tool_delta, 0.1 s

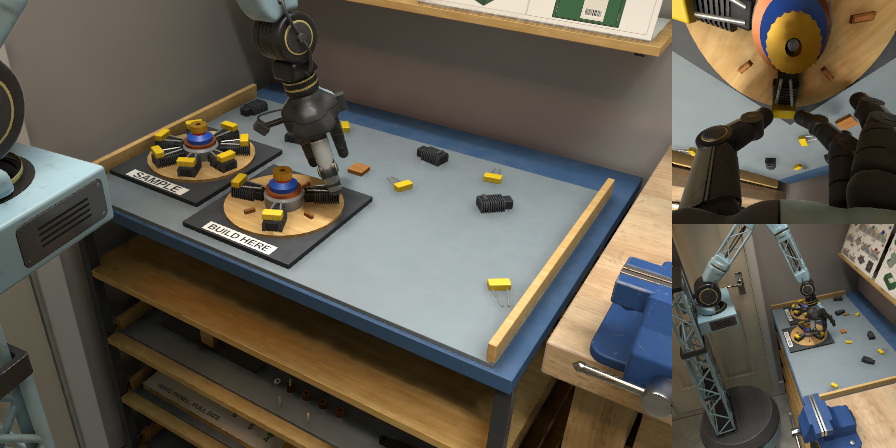R -10 639 1162, 27 96 2, -11 1 99, 28, tips 0 -27 175, 30 94 176, 0 24 178, -30 94 176. Camera 718, 0 54 84, 100 0 0

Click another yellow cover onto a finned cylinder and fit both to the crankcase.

R501500504500500500485t500514495i500500500m500479492r500500500
